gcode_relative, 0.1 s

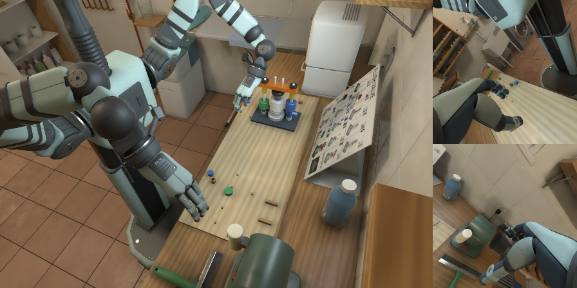R 537 -188 418, 0 0 -100, 100 0 0, 81, tips 13 -10 103, 18 89 104, 3 90 105, -11 90 102. L 375 301 218, -2 0 -100, 13 99 0, 49, tips 13 -9 104, 20 -70 105, 6 -70 105, -8 -34 55. Base. Camera 786 -354 883, -44 50 -75, 81 57 -9

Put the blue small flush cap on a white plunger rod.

T1 G91 G1 X0.1 Y-0.5 Z-0.1
T2 G91 G1 X-2.4 Y-21.4 Z-8.7 A0.0 B-0.2 C-0.7 S48.9
